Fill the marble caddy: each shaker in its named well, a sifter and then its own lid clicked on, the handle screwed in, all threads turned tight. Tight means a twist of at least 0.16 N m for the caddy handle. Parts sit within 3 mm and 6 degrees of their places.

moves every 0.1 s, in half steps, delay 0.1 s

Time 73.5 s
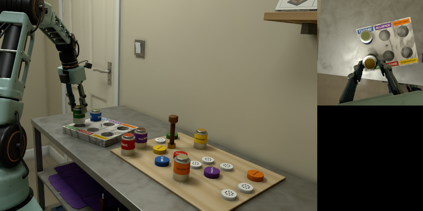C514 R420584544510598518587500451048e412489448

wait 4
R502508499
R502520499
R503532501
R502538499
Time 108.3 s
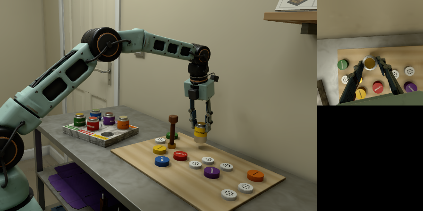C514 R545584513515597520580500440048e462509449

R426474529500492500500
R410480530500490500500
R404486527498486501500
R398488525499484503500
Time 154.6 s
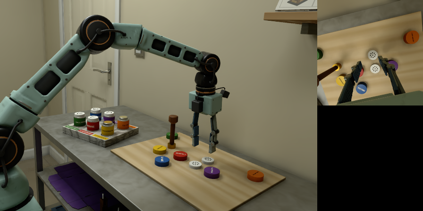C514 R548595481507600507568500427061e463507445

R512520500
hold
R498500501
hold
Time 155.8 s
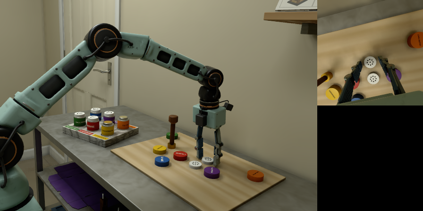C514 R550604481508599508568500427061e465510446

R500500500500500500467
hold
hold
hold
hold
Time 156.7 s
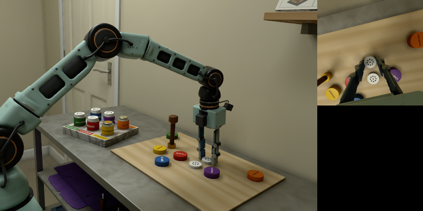C514 R550604481508599507568500427042e465510446

R479460501500498500500
R452454506500496500500
R426462510500494500500
R407466517498492501500
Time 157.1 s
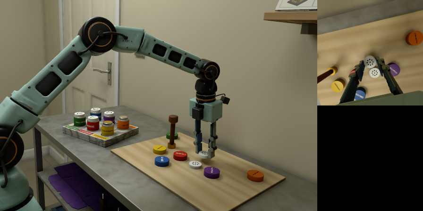C514 R543596482508599508570500428042e456501444

R402468523499490503500
R401472533499488503500
R401472538499488503500
R403474544498486501500
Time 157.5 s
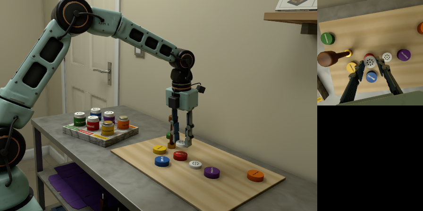C514 R521589488508599509575500434042e441491440

R405476552499486503500
R406478558499486503500
R410478563499486503500
R415478567498484501500
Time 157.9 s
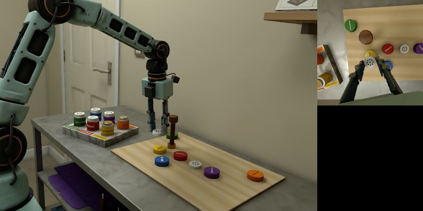C514 R500584499506599509582500442042e432487438

R421480570500486500500
R425482577501486502500e477506524
R428484582501486502500
R434488588500488500500
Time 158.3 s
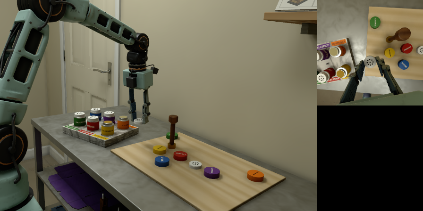C514 R483580515505599509588500452042e427488443

R440490589500490500500
R446494592501490502500
R454502589501490502500
R472518565
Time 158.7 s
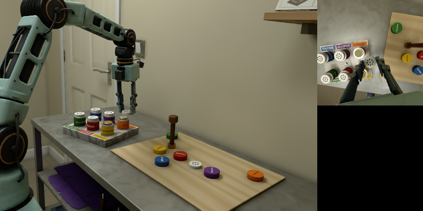C514 R470578535504600509591500459042e426494454

R485528537
R495518515503498501500
R499506503
hold
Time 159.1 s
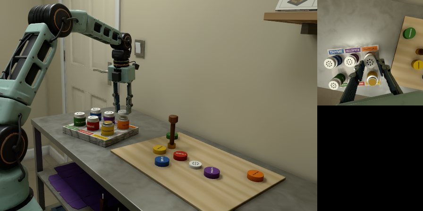C514 R467582542504600509592500461042e427497458

hold
R501512502501500497500
R503524501502500496500
R501526502502500496500
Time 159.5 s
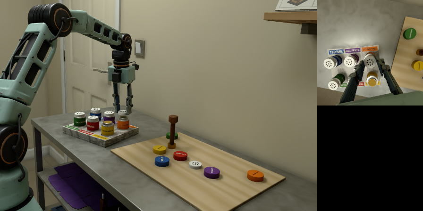C514 R467584542505599510592500461042e426497458

R500522500
R500520500
R500522500
R499528498
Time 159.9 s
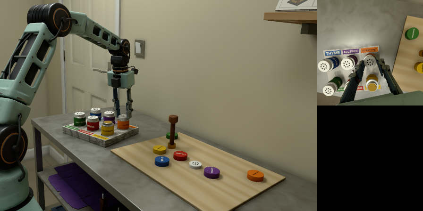C514 R468587543506599511592499461042e426497458

R499534498
R499534498
hold
hold
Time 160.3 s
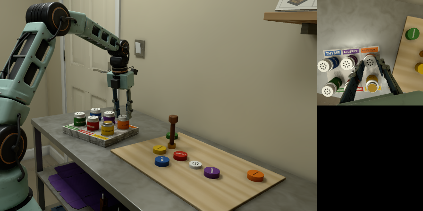C514 R468588542507599513592499462042e426496457

R502530499
R502528499
R501516497
R499504498497502502519
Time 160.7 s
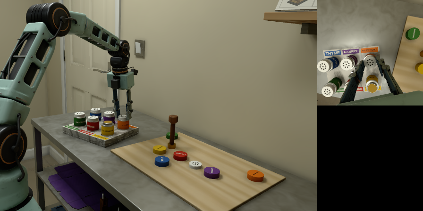C514 R468588543506599512592499461042e426497457

R499502498
hold
hold
hold
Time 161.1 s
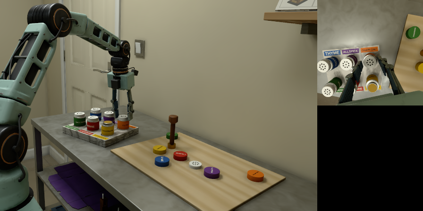C514 R467588542506599511592499460061e426497458

hold
R502496499
R504480495
R506462487500502500500
R517466466500508500500
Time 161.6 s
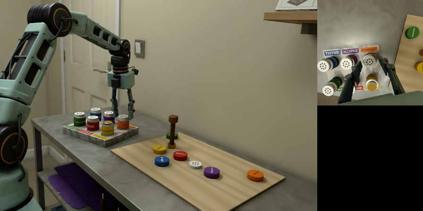C514 R468585542506599511592499460061e426496456

R531480443500514500500
R545492425500522500500
R553498415500528500500
R562502410498534501500
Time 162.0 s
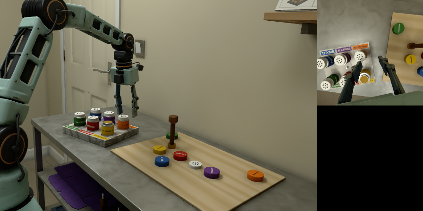C514 R475581528507599510586499449061e426490446

R564504413498536501500
R564508418498538501500
R565508422500538500500
R565510429498536501500
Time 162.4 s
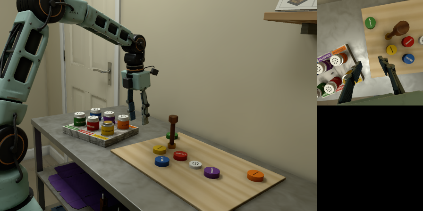C514 R489582510509599508569500427061e428487440

R567510430498538501500
R568512435498536501500e514504503
R571512432500536500500
R575514435500538500500
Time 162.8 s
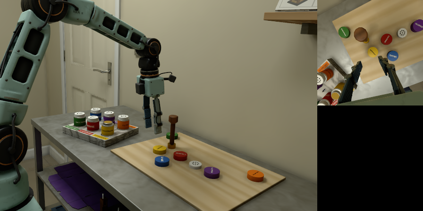C514 R504585494510599505545500411061e432488440

R580516436499538498500
R586520437499536498500
R585522440500532500500
R585526443500528500500
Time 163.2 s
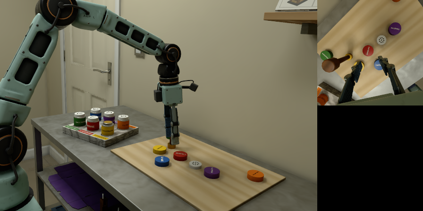C514 R522589480511599502519500402061e441493442

R578530452499522498500
R554536469499516498500
R528536485500508500500
R511522495
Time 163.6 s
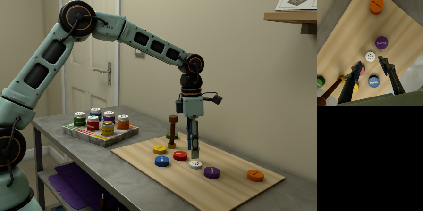C514 R536596472510599500504500400061e451499445

hold
R498500501501500497500
hold
R500500500
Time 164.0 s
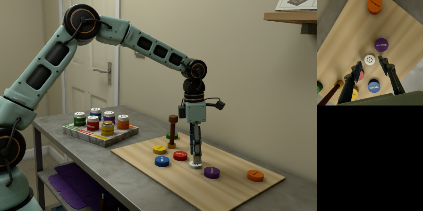C514 R537598471511599500503500400061e451499445

R500502500
R501516502498500501500
R504532502
R504530502
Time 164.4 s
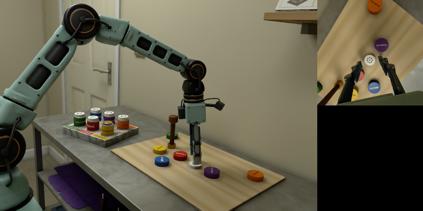C514 R538600471511599500503499400061e452500446

R500518500
R500508500
hold
R500500500
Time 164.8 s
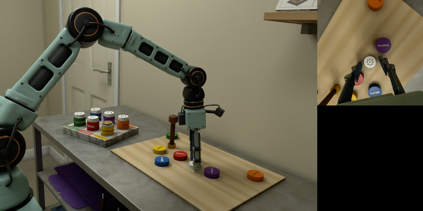C514 R538604472510599500503499400061e453501447

R500498500500500500467
R500500500
hold
hold
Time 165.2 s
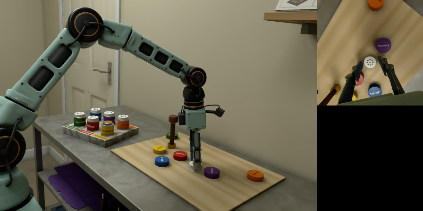C514 R538604472510599500503499400046e453501447

hold
hold
hold
hold
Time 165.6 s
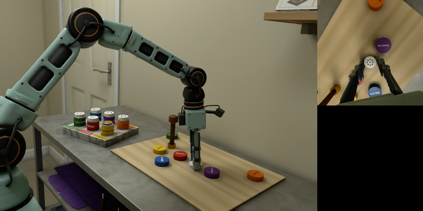C514 R538604472510599500503499400042e453501447

R495480503
R488462507500498500500
R467456518500492500500
R447462533500488500500
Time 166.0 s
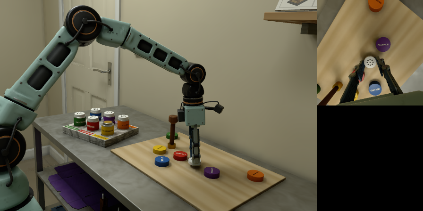C514 R536598473511599500505499400042e449498445

R430464543500484500500
R421468547499480503500
R416470550499478503500
R418474551501476502500
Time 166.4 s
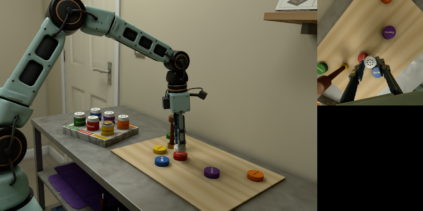C514 R520591482511599502518500402042e438491442

R417474552501474502500
R416476550498472501500
R415478553498470501500
R417478552501472502500
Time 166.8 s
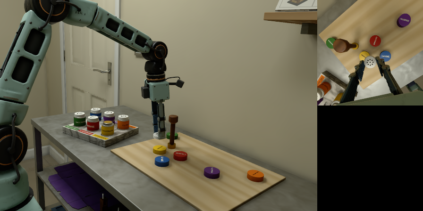C514 R502585493510599503538499407042e429487438

R413478554501472502500
R414480551501472502500
R412482552500472500500
R415482553501474502500
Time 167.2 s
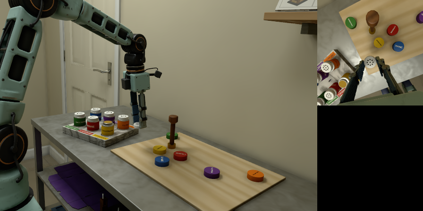C514 R483580505509599506557500418042e423484435

R413486554499476503500
R418490551498478501500e477500509
R420494549500480500500e477502512
R425500546501484502500
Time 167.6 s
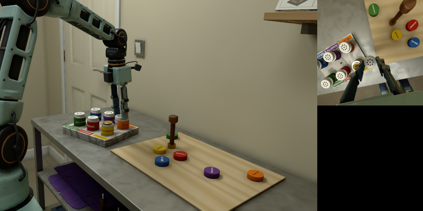C514 R464577516508599507571499429042e418484437

R447516533501490502500
R473528517
R490520506501498502500
R497506502
